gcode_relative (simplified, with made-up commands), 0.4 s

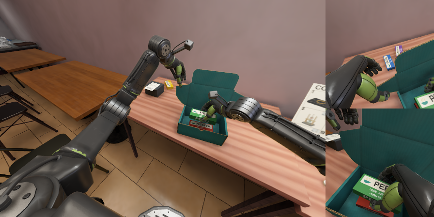R 559 -13 107, 7 45 -89, 100 2 9, 52, tips 15 10 124, 21 77 125, 4 76 126, -12 75 122, -27 74 109. L 634 129 234, 6 -34 -94, -100 -3 -5, 56, tips 15 -11 125, 21 -83 126, 4 -81 126, -13 -81 122, -27 -80 110. Base. Camera 103 31 489, 72 28 -64, 36 -93 0

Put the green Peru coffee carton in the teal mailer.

T1 G91 G1 X0.2 Y0.3 Z-42.7 A0.0 B0.0 C0.0 S37.6
T2 G91 G1 X0.0 Y0.4 Z-26.2 A0.0 B0.0 C0.0 S29.7
T2 M100 (thumb) 0.1 -12.1 0.1
T2 M100 (index) 0.0 10.0 0.1
T2 M100 (middle) 0.0 9.4 0.2
T2 M100 (ring) 0.0 9.2 0.1
T2 M100 (little) 0.3 5.2 0.3
